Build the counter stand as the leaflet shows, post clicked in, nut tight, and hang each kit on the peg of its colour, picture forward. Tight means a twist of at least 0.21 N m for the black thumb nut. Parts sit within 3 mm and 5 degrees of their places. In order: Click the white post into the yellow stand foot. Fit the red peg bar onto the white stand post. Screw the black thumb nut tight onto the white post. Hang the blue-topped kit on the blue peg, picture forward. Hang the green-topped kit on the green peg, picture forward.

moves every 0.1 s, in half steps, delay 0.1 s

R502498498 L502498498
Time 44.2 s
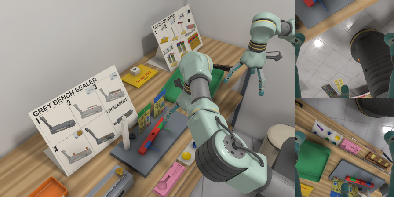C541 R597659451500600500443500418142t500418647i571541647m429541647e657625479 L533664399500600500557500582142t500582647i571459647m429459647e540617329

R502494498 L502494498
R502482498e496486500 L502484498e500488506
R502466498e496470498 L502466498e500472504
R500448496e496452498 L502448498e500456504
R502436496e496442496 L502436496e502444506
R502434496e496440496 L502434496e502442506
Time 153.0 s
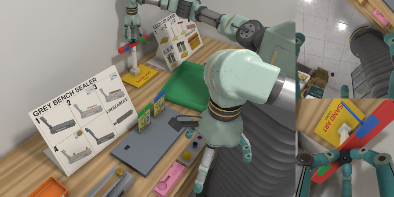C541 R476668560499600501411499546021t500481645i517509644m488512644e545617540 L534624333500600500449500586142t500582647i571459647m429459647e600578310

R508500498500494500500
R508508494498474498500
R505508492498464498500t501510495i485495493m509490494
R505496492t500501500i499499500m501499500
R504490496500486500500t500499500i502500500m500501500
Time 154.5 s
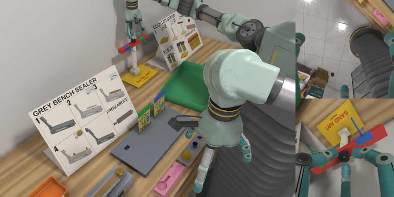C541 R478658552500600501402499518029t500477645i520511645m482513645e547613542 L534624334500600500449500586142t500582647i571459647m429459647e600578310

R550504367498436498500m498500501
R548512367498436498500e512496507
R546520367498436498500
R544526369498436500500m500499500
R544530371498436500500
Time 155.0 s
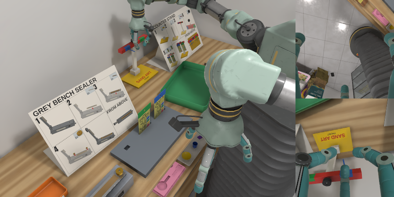C541 R487660523500600501405500470034t500475646i521512646m479513647e554607546 L535624333500600500449500586142t500582647i571459647m429459647e600578310

R544532373498436500500
R544534375498436500500
R542536375498436498500t500501500i499499500m502499500
R542536375498436498500t500504499i494497498m506497498
R542536375498436498500t500501500i499499500m501500500
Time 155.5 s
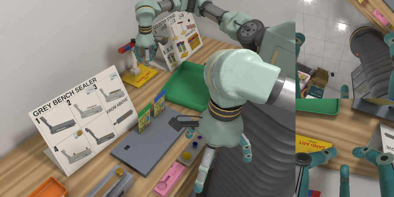C541 R496667496500600501428500430032t500476646i521512646m479512646e547614542 L535624333500600500449500586142t500582647i571459647m429459647e600578310

R540536375498436500500i501500500
R541538377500438500500t500499501i502501501m498501501
R541540379500438500500
R537542391500440500500e440560434
R529546420498448500500
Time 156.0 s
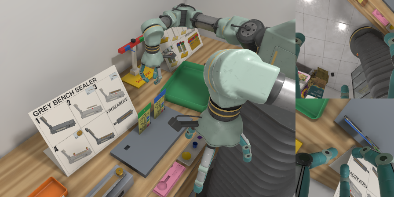C541 R503676471500600500467501406031t500477647i520511646m480511647e535629531 L534624334500600500449500586142t500582647i571459647m429459647e600578310

R519542451498460500500
R511528477
hold
hold
hold
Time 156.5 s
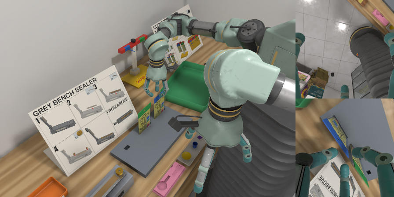C541 R506683462500600500488500401031t500477647i520512647m480511647e532632527 L535624334500600500449500586142t500582647i571459647m429459647e600578310

hold
R502498500
Rt500502500i499499500m501499500
R502508502t500503499i497498499m503498499
R500520502500498502500t500502500i499500500m501500500
R500530502t500502499i499499499m501499499
R502536500t500505498i495497498m505497498
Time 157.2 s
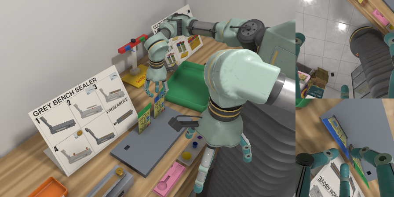C541 R506684462500600500488500401027t500479646i519510646m482510646e532633527 L535624334500600500449500586142t500582647i571459647m429459647e600578310

R502528500t500502500i497499500m502499500
Rt500502499i497499499m503499499
Rt500498501i502501501m498501501
Rt500501500i500499500m501500500
Rt500498501i502501501m498501501
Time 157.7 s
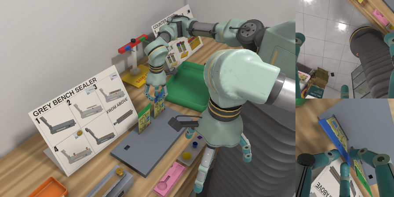C541 R506690463500600500489500401021t500482646i516509646m484509646e533635528 L535624334500600500449500586142t500582647i571459647m429459647e600578310

Rt500503501i498499501m502499501
Rt500504501i497499501
Rm503498500
Rt500506500i496498500m504497500
Rt500506500i496497500m504497500
Ri496497500m504498500
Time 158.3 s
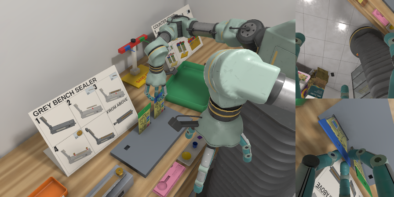C541 R506690463500600500489500401011t500488647i512507647m488507647e533635528 L534624334500600500449500586142t500582647i571459647m429459647e600578310

Rt500501499i499499499m501500499
Rt500505497i494497497m506497497
Rt500508496i490495495m509495495
Rt500510496i488493494m512493494
Ri489493493
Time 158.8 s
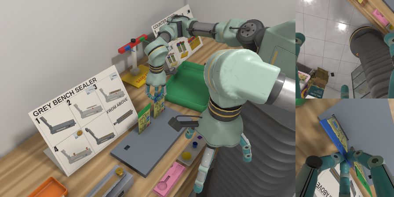C541 R506690463500600500489500401002t500493645i509506646m493504645e533635528 L535624334500600500449500586142t500582647i571459647m429459647e600578310

Rm508496495
Rt500506497i491494495m507496496
Rt500505497i493494496m506497497
Ri494495496m505497497
Rt500504498m504498498
Ri494496497
R502498500t500504498
hold
Rm504498498
Rt500503498i495496497
Rm503499498
hold
Rt500504498i494496496m504498498
R502488500t500505498i492495495m506497497
R500460502t500506497i492494495
R491438515m507497496
R469434544m506497496
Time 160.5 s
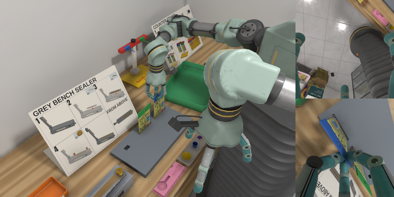C541 R505688463500600500489500401001t500492646i509505646m493503645e533634528 L534624334500600500449500586142t500582647i571459647m429459647e600578310

R447450575502502500500t500505498m506497497
R432466600502502502500
R427476611
R429480619i494495496m505498497
R435480622502500502500t500504498i494496497m504499498
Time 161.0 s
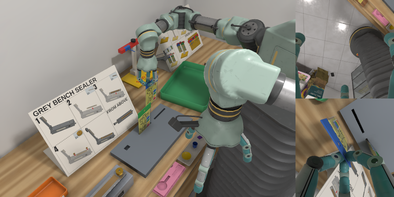C541 R493678480499600500488500401001t500492646i509505646m493503645e539624535 L535624334500600500449500586142t500582647i571459647m429459647e600578310

R444478626i495496497m503499498
R450476627502500504500t500503498
R458474629502500504500i496496497
R464474630i495496497
R470476632t500504498i494495496m504498498
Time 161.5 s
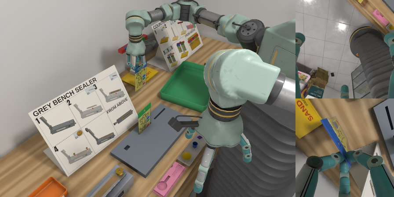C541 R481674506498600501488501401002t500492646i509505646m493503645e545617540 L535624333500600500449500586142t500582647i571459647m429459647e600578310

R478480626504500502500t500506497i492495495m506497497
R488486605i492494495m507497496
R499492578
R505494544502500502500
R507496520
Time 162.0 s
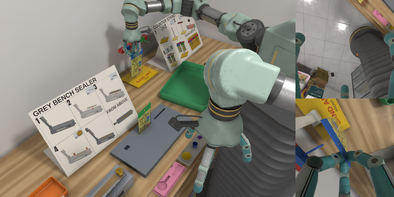C541 R477672528498600502488502401001t500493646i509505646m493503644e548614542 L534624334500600500449500586142t500582647i571459647m429459647e600578310

hold
hold
hold
R496498502
R490498505502500498500
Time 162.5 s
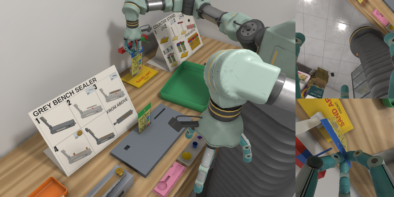C541 R477671530497600503488502401001t500493646i509505646m493503644e549613543 L535624333500600500449500586142t500582647i571459647m429459647e600578310

R483498509
R481498511502500498500
R479500515
R479498517
R481498519
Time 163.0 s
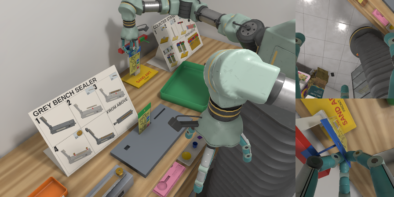C541 R473672532498600504488503401001t500493646i509505646m493503644e545617540 L534624334500600500449500586142t500582647i571459647m429459647e600578310

R483498517
R487500515
R491502509
hold
hold
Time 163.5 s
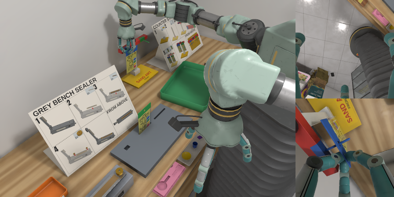C541 R469672536499600504488503401001t500493646i509505646m493503644e540621537 L534624334500600500449500586142t500582647i571459647m429459647e600578310

hold
hold
Rt500503499i496497498m503499499
Rt500499500i499500500m501500500
Rt500498500i501501500m499501500
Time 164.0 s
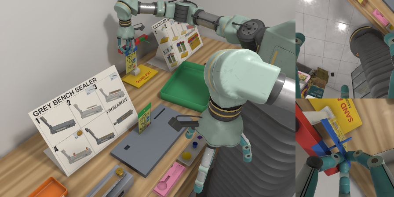C541 R469672536499600504488504401002t500492646i509505646m493503645e540621537 L535624334500600500449500586142t500582647i571459647m429459647e600578310

Rt500497500i502501500m498501500
Rt500496500i503502500m496502500
Ri503502500m496502500
Rt500496500
Rt500497500m498502501
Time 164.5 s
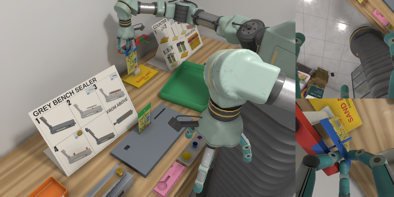C541 R469672536499600504488504401010t500487646i512507646m489505645e540621537 L535624334500600500449500586142t500582647i571459647m429459647e600578310

Rt500497500i501500500m498502501
hold
Ri501500500m498502501
hold
Rt500499501
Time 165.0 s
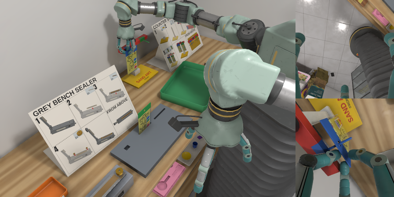C541 R469672536499600504488504401016t500484646i514508646m486508646e540621537 L535624334500600500449500586142t500582647i571459647m429459647e600578310

hold
hold
hold
hold
hold
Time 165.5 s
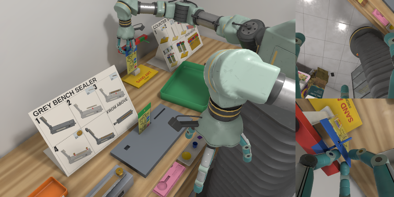C541 R469672536499600504488504401017t500483647i514508646m486508646e540621537 L535624334500600500449500586142t500582647i571459647m429459647e600578310

hold
hold
hold
hold
hold
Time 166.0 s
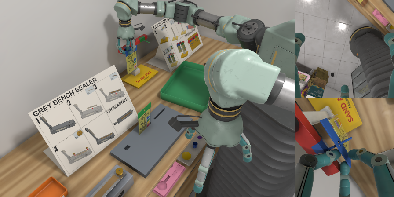C541 R469672536499600504488504401017t500483647i514508646m486508646e540621537 L535624334500600500449500586142t500582647i571459647m429459647e600578310

hold
hold
hold
hold
hold
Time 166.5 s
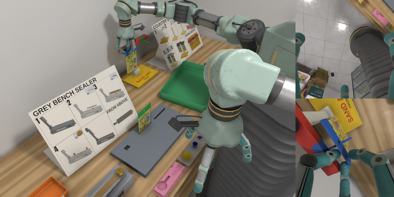C541 R469672536499600504488504401017t500483647i514508646m486508646e540621537 L535624334500600500449500586142t500582647i571459647m429459647e600578310

R504468498
R507442488i501501501m499501501
R517432453502500498500
R531446416t500499499i502501500m498501500
R539466387504500496500t500499500
R544482375504500496500t500498500i502501500m498501500
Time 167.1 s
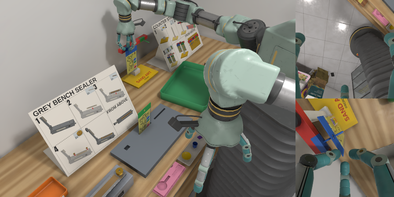C541 R471663528499600505489505401019t500483647i515509647m485509647e540619537 L535624334500600500449500586142t500582647i571459647m429459647e600578310

R546496371504500494500i501501500
R546506369t500498500i501501500
R546516371502500494500e468514472
R546522373502500496500t500498500i501501500m499501500e466512468
R544526373502500496500t500499500e462508462
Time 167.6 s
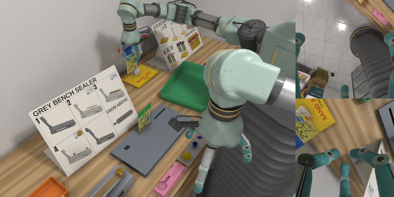C541 R479663504502600507489508401023t500480647i517510646m484510647e537621534 L534624333500600500449500586142t500582647i571459647m429459647e600578310

R544530373502500496500t500499500i502501500m498501500e455512453
R544532373504500496500t500499500e453516447
R544534373504500496500t500498500i502501500m498501500e448522437
R544534373504500496500e448516433
R544534375502500494500
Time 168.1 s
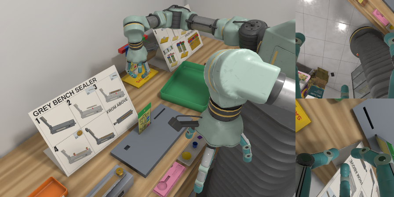C541 R488671475505599510489511401028t500478647i519511646m481511647e527624522 L535624333500600500449500586142t500582647i571459647m429459647e600578310

R543536379502500496500e449518421
R541540387502500496500e453524419
R531544414502500496500
R521544445
R512532473
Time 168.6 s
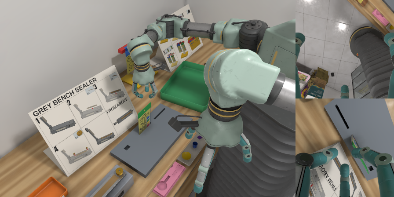C541 R496680452509599513489513401029t500478647i519511647m481511647e518629509 L535625333500600500449500586142t500582647i571459647m429459647e600578310

R507514490500500500500
R504502498
hold
hold
hold
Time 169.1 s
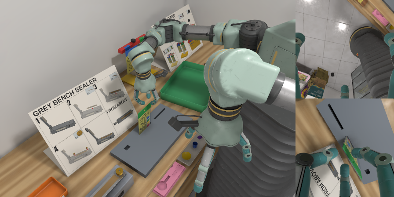C541 R496683450509599513489514402029t500478647i519511647m481511647e518630507 L535624334500600500449500586142t500582647i571459647m429459647e600578310

R502510498t500502499i498498499m503498499
R502524500t500506498i493496497m507496497
R502534500t500501500i499499500m501499500
R504534500t500503499i496498499m504498498
R504524500t500500501i501500501m499500501
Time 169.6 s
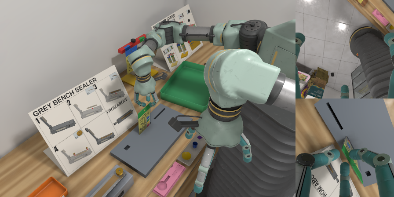C541 R496687450509599513489514402021t500481646i516509645m484509646e518632507 L535624333500600500449500586142t500582647i571459647m429459647e600578310

R504512500t500502499i498499499m502499499
Rt500505498i494497497m506496497
Rt500501500i500500501m500500501
Rt500502499i497498499m503499499
Rt500501502i501500503m499500503
Ri499499502m501499502
Ri499499502m501499502
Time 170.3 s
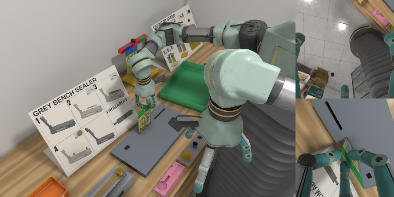C541 R496690450509599513489514401014t500484645i513507645m488507645e519634507 L535624334500600500449500586142t500582647i571459647m429459647e600578310

Rt500504500i496498500m504498500
Rt500505500i496498500m504498500
Rt500501500i498499499m502499499
Rt500503498i494497497m506497497
Rt500507496i489494494m510494494
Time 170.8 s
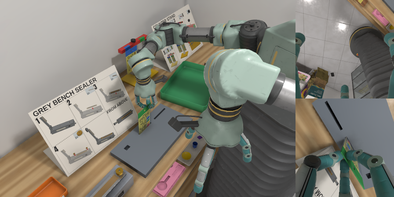C541 R496690450509599513489514401007t500489646i510506647m490505647e519634507 L534624334500600500449500586142t500582647i571459647m429459647e600578310

Rt500509496i487493493m512493493
hold
hold
hold
R504466502
R505438510
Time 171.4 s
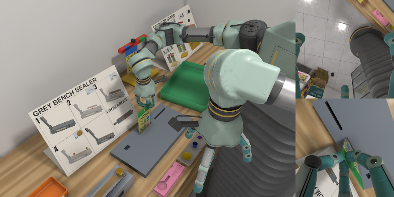C541 R496690450509599513489514402001t500491645i508505646m493502645e519634507 L534624334500600500449500586142t500582647i571459647m429459647e600578310

R504420540
R509424576
R511436608
R512446622
R512454630502500502500
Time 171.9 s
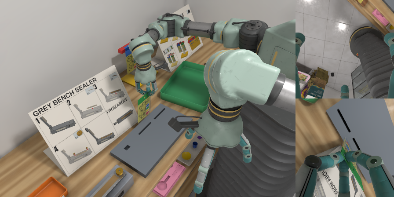C541 R497677460509599513489514401000t500491645i508505646m493502645e522626516 L534624333500600500449500586142t500582647i571459647m429459647e600578310

R512462632i489493493m510497495
R512468632
R512474632
R512480633
R512484635
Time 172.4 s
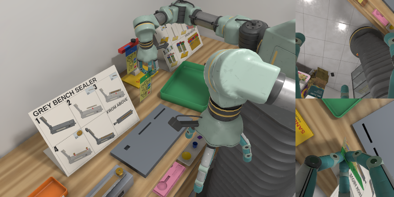C541 R499669487508599513489514402000t500491645i508504646m493502645e538619535 L535624334500600500449500586142t500582647i571459647m429459647e600578310

R513488637502500502500
R513492637
R512492635
R512494635
R512494635
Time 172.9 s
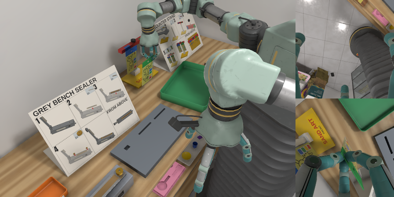C541 R501668519508599514489514402000t500491645i508504646m493502645e558612548 L535624334500600500449500586142t500582647i571459647m429459647e600578310

R513494637502500502500e552488523
R513494637
R512496635
R512504632502500502500
R512510626
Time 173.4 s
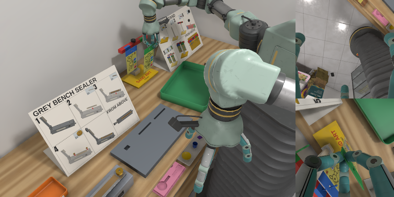C541 R503667545507599514489515402000t500491645i508504646m493502645e568610552 L535624334500600500449500586142t500582647i571459647m429459647e600578310

R512518603i490493493m510498495
R511522577502500502500
R507516544
hold
hold
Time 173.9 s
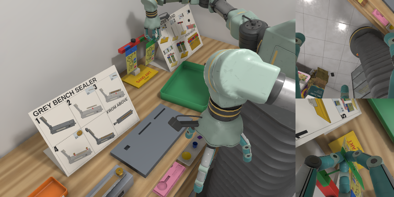C541 R504671566507599515489515402000t500491645i508504646m494503645e571609553 L535624334500600500449500586142t500582647i571459647m429459647e600578310

hold
R504496500
hold
R500498502
R496498506498502498500
R489498511496502496500
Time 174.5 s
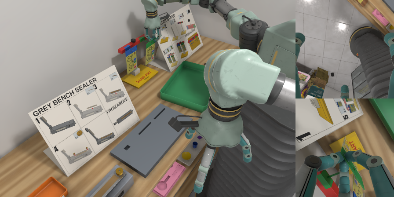C541 R504671566506599515489516402000t500491645i508504646m494503645e571609553 L535624334500600500449500586142t500582647i571459647m429459647e600578310

R485498515
R481498515
R481498517
R479496517
R479496517
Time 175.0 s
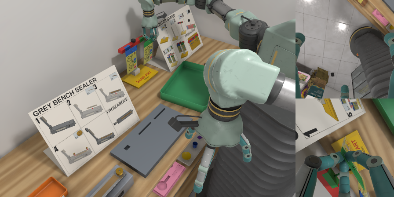C541 R501672569508599513488514402000t500491645i508504646m494503645e566610552 L534624334500600500449500586142t500582647i571459647m429459647e600578310

R483498515
R487502511
hold
R498500504
hold
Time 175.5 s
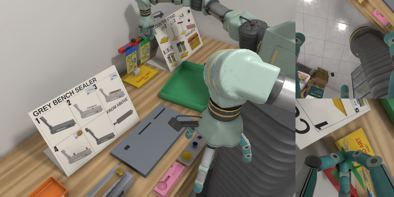C541 R497672572508599513488514402000t500491645i508504646m494503645e561611550 L534624334500600500449500586142t500582647i571459647m429459647e600578310

hold
Ri489494493m509495494
hold
hold
Rt500503498i493496496m505498497
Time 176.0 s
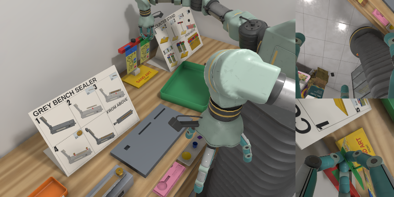C541 R497672572508599513488514402000t500491645i508505646m494502645e561611549 L535624333500600500449500586142t500582647i571459647m429459647e600578310

Rt500497500i501500499m498503500
Rt500493502i506503501m493506502
R502496498t500492502i506504501m492506502
Ri505504501m491506502
Rt500498500i502502500m491504502
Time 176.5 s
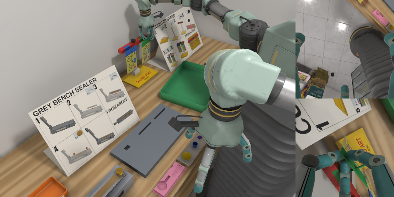C541 R497672572508599513488514402013t500484647i513507646m490507645e561611550 L535624334500600500449500586142t500582647i571459647m429459647e600578310

Rm492503502
Rm492502502
Rm492501502
Rm492500502
Rm495500501
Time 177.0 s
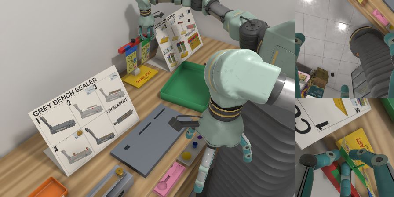C541 R497672572508599513488514402018t500484647i514509646m484509646e561611549 L535624334500600500449500586142t500582647i571459647m429459647e600578310

Rm497501501
Rm498501502
Rm498502502
Rm499502502
hold
